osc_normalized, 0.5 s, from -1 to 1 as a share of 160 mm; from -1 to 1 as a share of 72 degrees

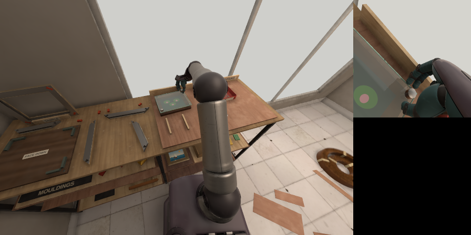R 725 82 70, -2 -2 -100, 86 51 -3, 33, tips 14 23 124, 24 71 125, 6 71 125, -10 40 66, -21 39 60. Base. Camera 19 150 609, 64 -3 -77, -5 -100 0

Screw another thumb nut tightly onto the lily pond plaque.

[0.004, -0.003, -0.028, 0.004, -0.002, 0.515, 0.43, 0.000, 0.015, 0.000, -0.001, -0.016, 0.003, 0.000, -0.016, 0.001, 0.000, 0.000, 0.000, 0.000, 0.000, 0.000, 0.000, 0.000, 0.000]
